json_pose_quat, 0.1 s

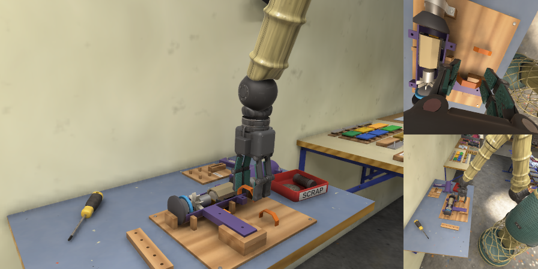R 502 -446 101, 1 0 -100, -88 48 -1, 53. Base. Camera 344 240 411, 38 -89 -25, -92 -39 1
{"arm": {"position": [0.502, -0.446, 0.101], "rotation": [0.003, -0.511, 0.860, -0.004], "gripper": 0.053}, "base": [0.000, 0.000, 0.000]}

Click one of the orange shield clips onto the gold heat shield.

{"arm": {"position": [0.543, -0.468, 0.105], "rotation": [0.001, -0.515, 0.857, -0.007], "gripper": 0.044}}
